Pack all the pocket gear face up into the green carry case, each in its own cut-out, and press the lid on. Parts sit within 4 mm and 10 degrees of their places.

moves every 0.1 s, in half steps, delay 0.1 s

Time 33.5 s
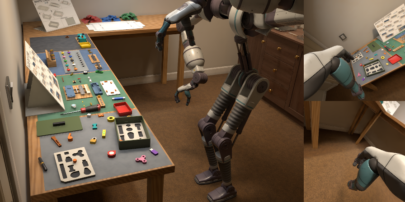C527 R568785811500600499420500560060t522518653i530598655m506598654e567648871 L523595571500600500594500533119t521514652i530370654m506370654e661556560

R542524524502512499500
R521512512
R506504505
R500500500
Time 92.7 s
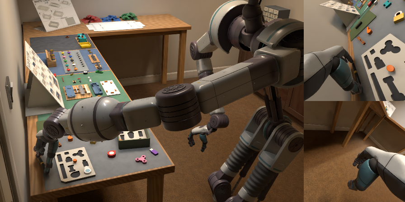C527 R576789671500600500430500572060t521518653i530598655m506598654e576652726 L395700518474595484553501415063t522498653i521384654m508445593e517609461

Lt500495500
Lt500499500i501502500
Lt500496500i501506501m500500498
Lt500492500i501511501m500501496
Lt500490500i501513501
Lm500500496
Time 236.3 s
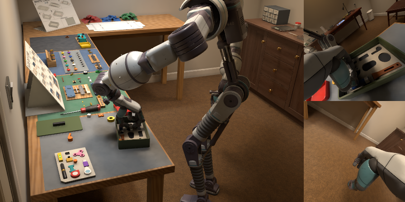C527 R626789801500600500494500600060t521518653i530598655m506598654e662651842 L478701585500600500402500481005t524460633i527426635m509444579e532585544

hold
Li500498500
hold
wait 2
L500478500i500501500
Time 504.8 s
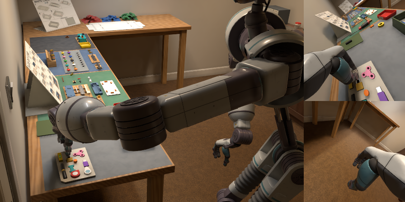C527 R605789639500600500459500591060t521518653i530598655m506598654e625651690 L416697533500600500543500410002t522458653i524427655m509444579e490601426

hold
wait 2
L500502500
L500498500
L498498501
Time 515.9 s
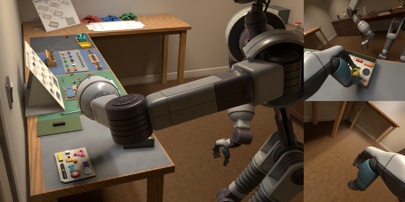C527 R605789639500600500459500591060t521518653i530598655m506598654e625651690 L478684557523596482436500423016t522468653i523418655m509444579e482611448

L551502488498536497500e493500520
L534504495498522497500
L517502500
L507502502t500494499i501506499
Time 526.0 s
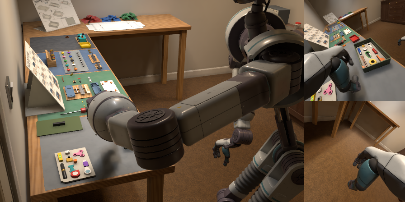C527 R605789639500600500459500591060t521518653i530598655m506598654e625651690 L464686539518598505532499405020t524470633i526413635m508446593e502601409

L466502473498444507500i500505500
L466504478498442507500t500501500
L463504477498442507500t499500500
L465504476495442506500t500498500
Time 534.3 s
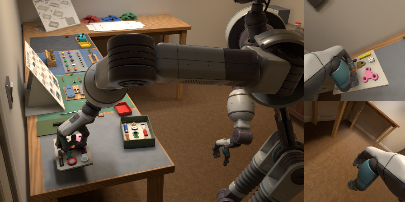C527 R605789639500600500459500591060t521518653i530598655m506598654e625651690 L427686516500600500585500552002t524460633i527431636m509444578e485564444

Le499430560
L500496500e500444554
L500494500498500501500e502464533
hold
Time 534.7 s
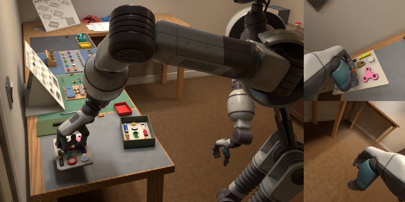C527 R605789639500600500459500591060t521518653i530598655m506598654e625651690 L426686516500600500585500552002t524460633i527431636m509444578e485553454

hold
hold
hold
L519498509500502500500e499514486
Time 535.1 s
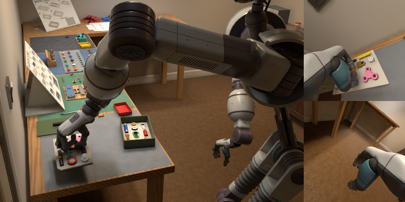C527 R605789639500600500459500591060t521518653i530598655m506598654e625651690 L426686516500600500585500552002t524460633i527431636m509444578e485553454

L540500518500504500500e499530471
L563502526500506500500e499542461
L574496533500506500500e499550458
L583502536502506499500e498568457
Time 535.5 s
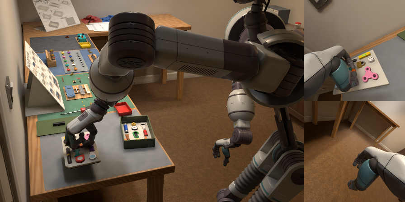C527 R605789639500600500459500591060t521518653i530598655m506598654e625651690 L438686521500600500587501549002t524460633i527431636m509444578e485560447

L586504539502508499500e499584454
L586500539500508500500e497570472
L586500539500508500500e493540500
L587500541500508500500e489514523
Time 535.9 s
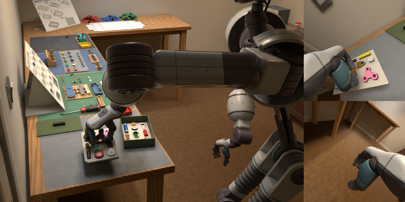C527 R605789639500600500459500591060t521518653i530598655m506598654e625651690 L455686529499600500590501544002t524460633i527431636m509444578e484574442

L587500541500508497500e488506531
L586498539500508497500e488504538
L587502538499508498500e485508543
L586498539500508500500e484508549
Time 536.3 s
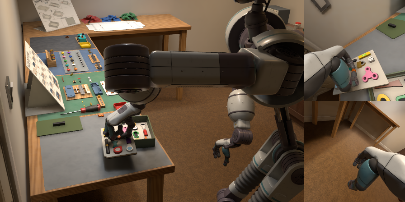C527 R605789639500600500459500591060t521518653i530598655m506598654e625651690 L473686537499600500592501539002t524460633i527431636m509444578e481575449

L586500539499508498500e483512552
L586498539499508498500e484514556
L584498537499506498500e486514562
L580502535500506497500e488518561
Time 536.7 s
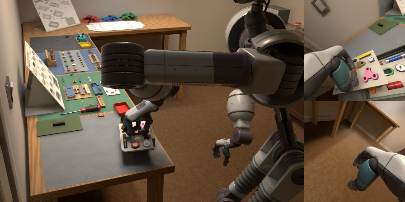C527 R605789639500600500459500591060t521518653i530598655m506598654e625651690 L491686544500600500594500534002t524460633i527431636m509444578e478578461

L572498534500506500500e489516563
L557500523500506500500e493516548
L536498516e495510531
L519498509e498504514
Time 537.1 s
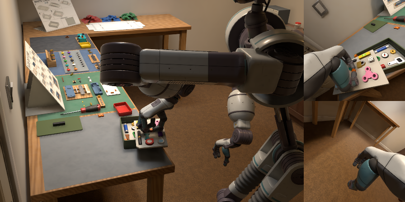C527 R605789639500600500459500591060t521518653i530598655m506598654e625651690 L503686550499600500595501531002t524460633i527431636m509444578e476581472

Le499502506
L501498502
hold
hold
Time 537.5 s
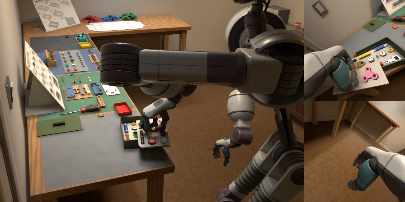C527 R605789639500600500459500591060t521518653i530598655m506598654e625651690 L504686550500600500595500531002t524460633i527431636m509444578e476582473

hold
L489498515
L475498533500498500500
L460498554499494498500e498498534
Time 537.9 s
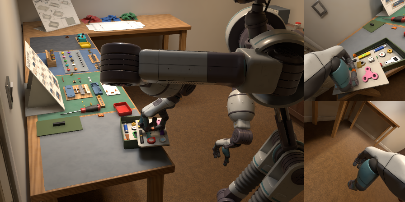C527 R605789639500600500459500591060t521518653i530598655m506598654e625651690 L502686553500600500595500531002t524460633i527431636m509444578e476582474

L451498565499492498500e497496544
L448496571498492501500e498498548
L450496567498494501500e500504547
L460502554500496500500e500506537
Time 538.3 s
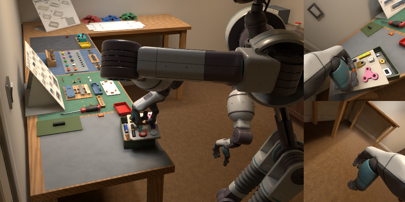C527 R605789639500600500459500591060t521518653i530598655m506598654e625651690 L491685567500600498593500536002t524460633i527431636m509444578e475582484

L473512537500496500500e500512530
L484514519501498502500i502511493e500512517
L493514508e500510507
L500510500e500506503
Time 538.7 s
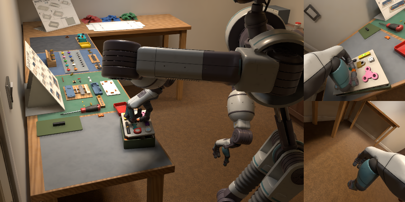C527 R605789639500600500459500591060t521518653i530598655m506598654e625651690 L487688572501600498592500538002t524460633i527431635m509444578e475585488

hold
L502500499
hold
hold
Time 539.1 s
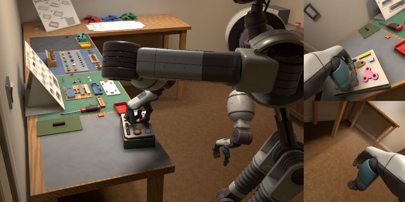C527 R605789639500600500459500591060t521518653i530598655m506598654e625652690 L487689572500600498593500538002t524460633i527431635m509444578e475585488

L499500498
L498500497499500498500
L496500495t502491497
L496500495
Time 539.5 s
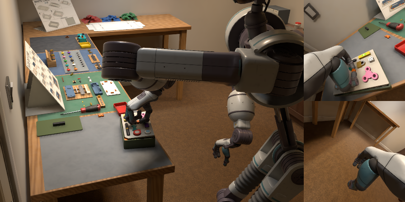C527 R605789639500600500459500591060t521518653i530598655m506598654e625652690 L487690572501600498593500538002t524460633i527431635m509444578e475585488

L496500495
L498500497
L499502498
L500504500
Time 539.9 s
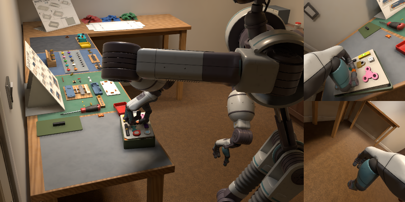C527 R605789639500600500459500591060t521518653i530598655m506598654e625652690 L486690571501600498593500538002t524461634i527432635m509444578e475585487

L500506500
L500506500
L500508500
L500508500
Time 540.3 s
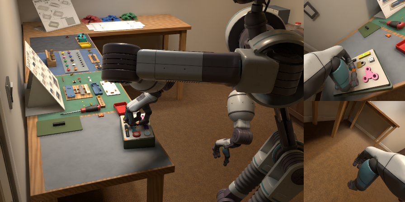C527 R605789639500600500459500591060t521518653i530598655m506598654e625652690 L487692571501600498593500538002t524461634i527432635m509444578e475587488

L501508502
L501508502497500502500
L501510502495500504500
L502510503495500504500
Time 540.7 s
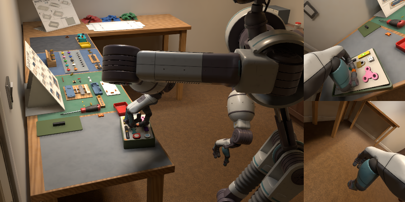C527 R605789639500600500459500591060t521518653i530598655m506598654e625652690 L487694571500600496593501538002t524461634i527432635m509444578e475588490

L500508503496500505500
L500506503496500505500
hold
hold
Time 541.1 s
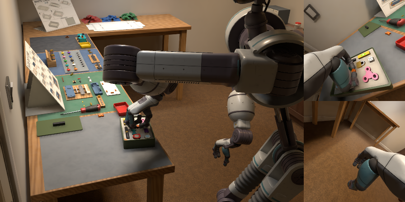C527 R605789639500600500459500591060t521518653i530598655m506598654e625652690 L487695572497600494592505538002t524461634i527432635m509444578e475589493

Lt503489496i502509495
hold
hold
L500498500502500489500e500492483
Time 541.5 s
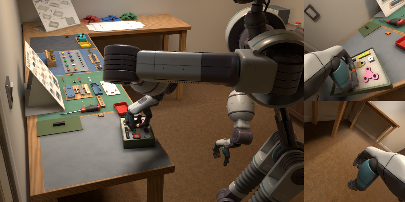C527 R605789639500600500459500591060t521518653i530598655m506598654e625652690 L487695572497600494592505538002t525461634i528432635m509444578e475589493

L499496498503500478500
L497492500506500471500
L499498498506500471500t501492497i501508496
L498498501504500482500t500497499i500503499
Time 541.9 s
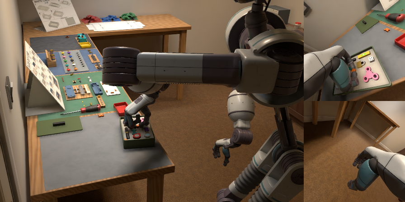C527 R605789639500600500459500591060t521518653i530598655m506598654e625651690 L487695572515599497592487538002t525461634i528431635m509444578e475589484

L500498500t500501500i501500500
Li500499500
Lt500500499
Lt501501499i500499499
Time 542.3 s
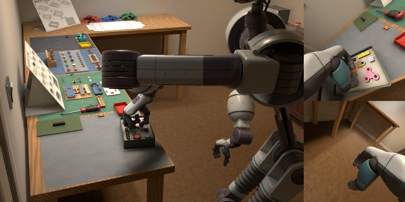C527 R606789639500600500459500591060t521518653i530598655m506598654e625651690 L487695572518598498591485538004t524462634i528430635m509444578e475590483

Lt501503500i500496500m500500501
Lt500504500i499492500m500501505
Lt499501500m500500507
Lt499499499m500500507
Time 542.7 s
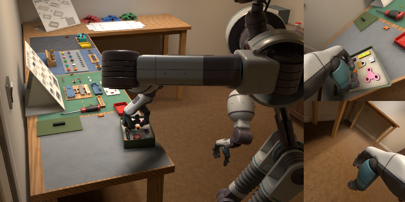C527 R605789639500600500459500591060t521518653i530598655m506598654e625651690 L487695572518598498591485538010t525465634i527423635m509445583e475590483

Lt499497499m500500507
Lt500498500m500500506
Lm500501505
hold
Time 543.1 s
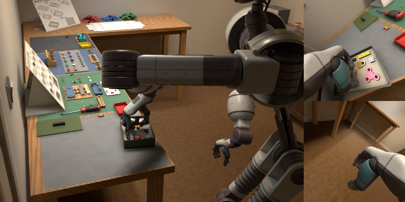C527 R605789639500600500459500591060t521518653i530598655m506598654e625651690 L487695572518598498591485538008t524462633i527422635m509445590e475590483

Lm500500502
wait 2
L499480498500506500500e499478496
L494464495498514501500t500501500i499498500
L480468490501532504500
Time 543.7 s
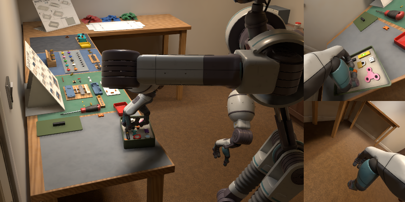C527 R606789639500600500459500591060t521518653i530598655m506598654e625651690 L487694572518598497592484536008t524462634i527422635m509446593e475588483

L465486486503552508500e505464452
L441498486504566509500e507462438
L418500493504572509500e509466431
L395500505505572506500e511474430
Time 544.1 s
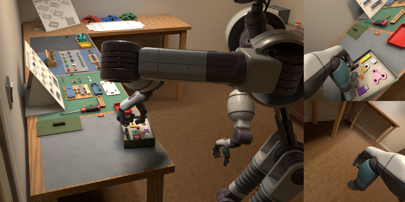C527 R605789639500600500459500591060t521518653i530598655m506598654e625651690 L478689569510599493599490498010t524463634i526420635m509445593e476578471

L379500517506570505500e511480440
L369498524508564504500e509484461
L368500527507556502500e504488485
L366498531506552501500e500486510
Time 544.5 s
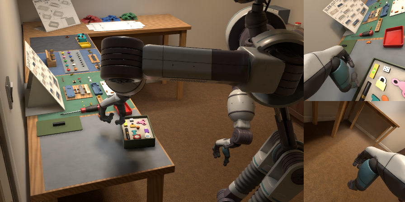C527 R605789639500600500459500591060t521518653i530598655m506598654e625651690 L456690573504600493590493456010t524463634i526420635m509445593e478575464

L370498533506548501500e497488530
L390496529507540502500e497488537
L412498522506532501500
L423496519504528502500
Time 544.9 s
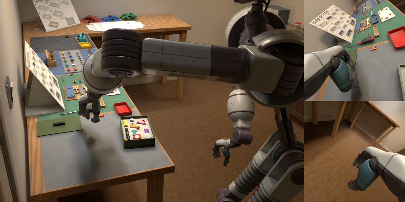C527 R605789639500600500459500591060t521518653i530598655m506598654e625651690 L429690579502600495568496427010t524463634i526420635m509445593e477571472

L425496520504524502500
L430502519504524502500e491580494
L433502520503526500500e493616483
L432504515503526500500e497626492
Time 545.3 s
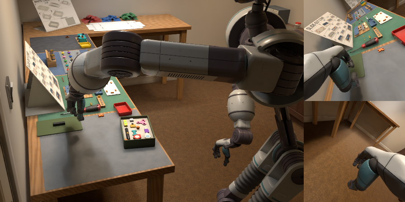C527 R606789639500600500459500591060t521518653i530598655m506598654e625652690 L414689584501600497553498415010t524463634i526420635m509445593e476585474

L424500521503526500500e503622520
L416508524503530500500
L427516521503526500500
L446514517501516502500
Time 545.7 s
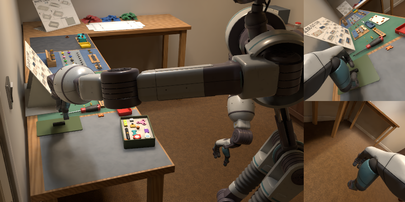C527 R606789639500600500459500591060t521518653i530598655m506598654e625652690 L398690588501600500535499407010t524463634i526420635m509445593e476608484

L471516508500508503500
L488508504
L496502501
hold
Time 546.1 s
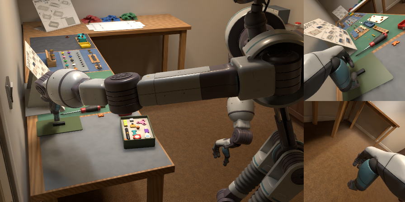C527 R605789639500600500459500591060t521518653i530598655m506598654e625651690 L392693589501600500531500405010t524463634i526420635m509445593e477612490

hold
hold
L500502500
L506518501
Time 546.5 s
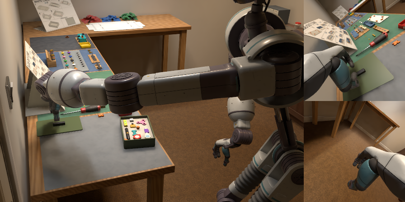C527 R605789639500600500459500591060t521518653i530598655m506598654e625652690 L392693590500600500531500405010t524463634i526420635m509445593e477612490

L508536504
L508548504
L504544502e507520512
L500532500
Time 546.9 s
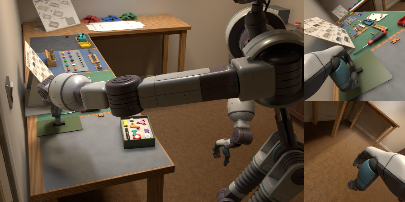C527 R606789639500600500459500591060t521518653i530598655m506598654e625652690 L393700590500600500531500405010t524463634i526420635m509445593e478617492

L500520500
L503514500
L500506500
hold
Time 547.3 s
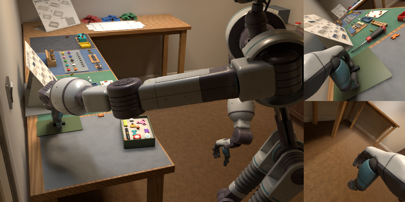C527 R606789639500600500459500591060t521518653i530598655m506598654e625651690 L394704590500600500531500405009t524463634i526421635m509445593e479618493

hold
L500502500i500499501
L500500500
L499498498i500499502
hold
L499500498
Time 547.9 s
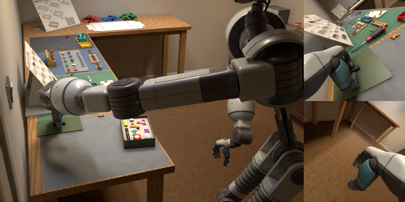C527 R606789639500600500459500591060t521518653i530598655m506598654e625651690 L394703590500600500531500405010t524463634i526421635m509445593e479618493

Lt500498500i500501500
L499504498t500495500i500505500
hold
Lt500496500i500505500
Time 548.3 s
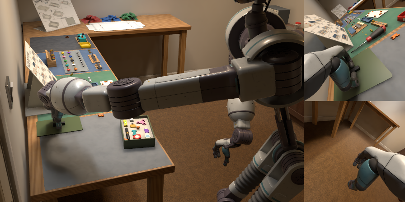C527 R606789639500600500459500591060t521518653i530598655m506598654e625651690 L393703590500600500531500405005t524460634i526424635m509445593e479618493

Lt500502499i501505500
L500502500i501505500
Lt500503500i501505500
Lt500496499i500501499m500500499
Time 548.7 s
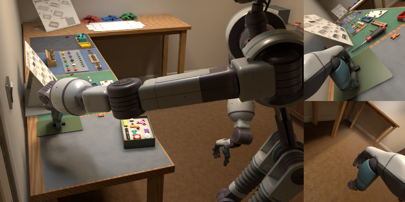C527 R605789639500600500459500591060t521518653i530598655m506598654e625651690 L393703590500600500531500405004t524462633i527430635m509445593e479618493

Lt501492498i500502498m500501496
Lt501489496i501504497
Lt501492497m500500496
Lt501492497i501507497m500500496
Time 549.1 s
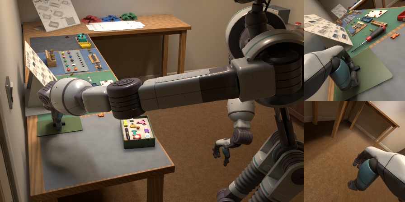C527 R605789639500600500459500591060t521518653i530598655m506598654e625651690 L393704590500600500531500405001t524459633i528429635m509446589e479618492

Lm500500496
Lt501492497m500500496
Lm500500496
hold
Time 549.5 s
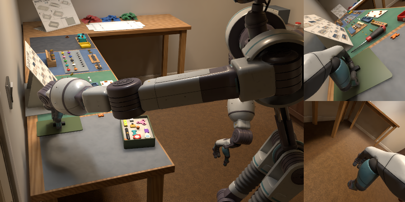C527 R605789639500600500459500591060t521518653i530598655m506598654e625651690 L393704590500600500531500405001t524459633i527429635m509446584e479618492

Lm500500496
L500498500
L500478500
L500454500m500498498
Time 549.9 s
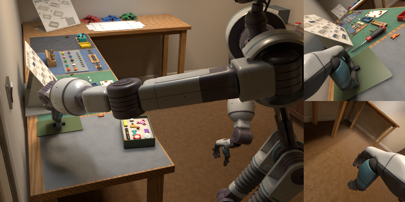C527 R605789639500600500459500591060t521518653i530598655m506598654e625651690 L393703590500600500531500405001t524458633i527429635m509446580e479618492

L504424499500502500500
L512416496500510500500e489450471
L526434496500528500500e493468480
L540468493499546498500e498498494
